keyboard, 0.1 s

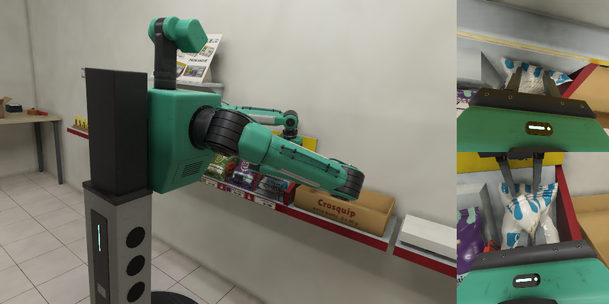R 281 408 1235, 64 33 69, 75 -13 -65, 10. L 332 371 1315, 16 97 21, 80 0 -59, 44. Base. Camera 496, 2 26 96, 100 -8 0

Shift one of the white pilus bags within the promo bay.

R> x5
